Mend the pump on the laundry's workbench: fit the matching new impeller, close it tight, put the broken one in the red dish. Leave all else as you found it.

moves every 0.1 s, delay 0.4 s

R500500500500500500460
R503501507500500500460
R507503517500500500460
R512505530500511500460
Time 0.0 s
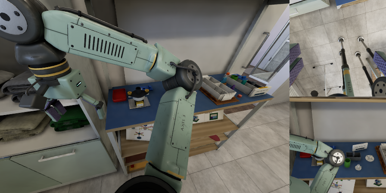C539 R449563302500600500600500497120e528541321

R516507543500528500460
R519509551500539500460
R522510555500545500460
R522510557501547500460
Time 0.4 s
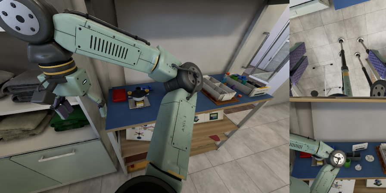C539 R451564307500600500600500494103e530543322

R521509556501546500461
R522510557501547500500
R522510556501547500500e503491492
R521509555501545499500e498491495
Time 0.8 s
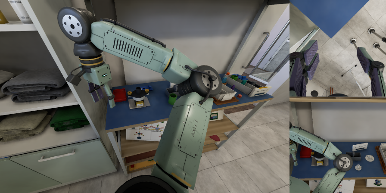C539 R460568329500600499579500439066e541543317

R520508552501543499500e494494500
R515507542502535500500e494496502
R511505531502526500500
R506503518501515500500
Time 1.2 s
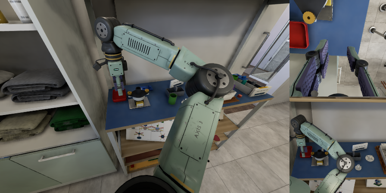C539 R470572354500600499520499402032e544541313

R502501508501506500500
hold
hold
hold
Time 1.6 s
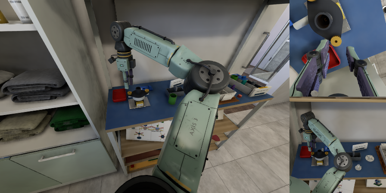C539 R477575371500600499473499404032e542539314

hold
R500509497500504500500
R500518496500507500500
R500524497500510500500
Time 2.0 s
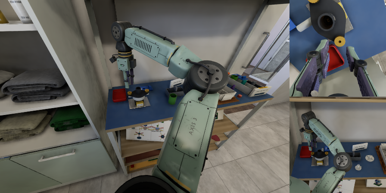C539 R477575372500600500471500404032e541539314

R501525499500510500500
R500521500500507500500
R500515499e503503500
R500508499e502500499
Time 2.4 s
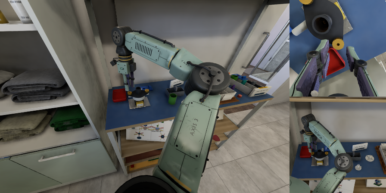C539 R477580371500600500464500407032e543540314

R500502500
hold
R500500500500500500482
hold
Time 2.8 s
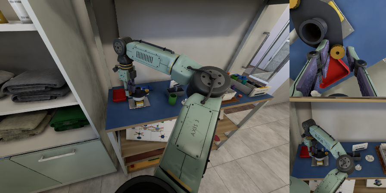C539 R477588370500600500456500410032e545543314

hold
hold
hold
hold
hold
